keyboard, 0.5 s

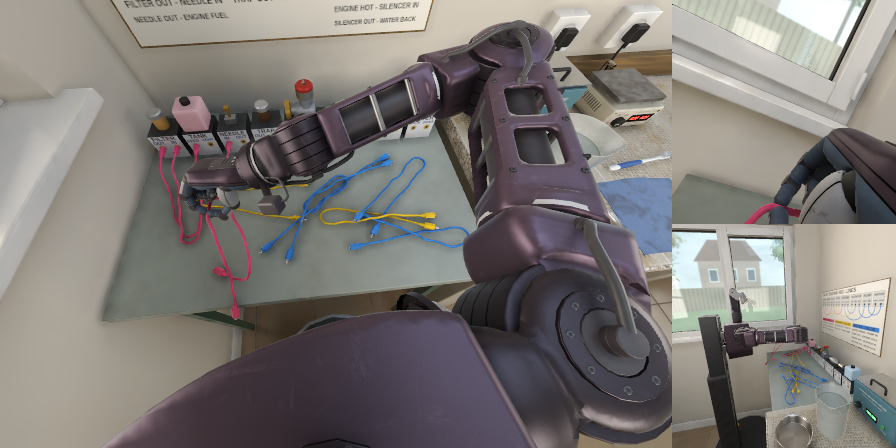R -208 330 193, -46 85 -27, -88 -41 22, 0, tips 14 28 91, 16 41 91, 6 38 53, -8 36 46, -18 35 43. Base. Head -19 62. Camera 521, 0 88 47, 100 0 0

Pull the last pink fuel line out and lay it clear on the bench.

> d50 f51 w4 i2 l5
